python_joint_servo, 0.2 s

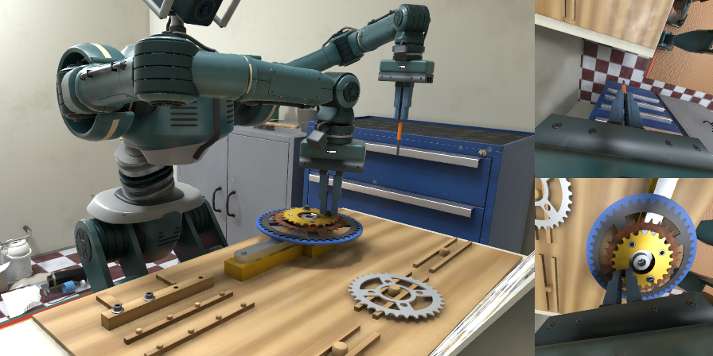R joints 99 11 -97 89 -81 85 139, 440 21 83, 0 0 -100, -88 -47 0, 9. L joints 144 62 -126 102 115 -98 125, 408 346 233, 0 0 -100, -100 -3 0, 4. Torso joints 322. Base. Camera 875 -647 321, -64 73 -23, 75 67 4
right.servo_j([1.732, 0.185, -1.692, 1.549, -1.411, 1.485, 2.434])
right.gripper.move(0.009)
left.servo_j([2.516, 1.085, -2.206, 1.779, 2.010, -1.719, 2.187])
left.gripper.move(0.004)
torso.move(0.322)
base.move(0.000, 0.000, 0.000)

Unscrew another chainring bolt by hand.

right.servo_j([1.715, 0.187, -1.672, 1.550, -1.429, 1.500, 1.900])
right.gripper.move(0.008)
left.servo_j([2.515, 1.085, -2.206, 1.779, 2.009, -1.718, 2.187])
left.gripper.move(0.000)
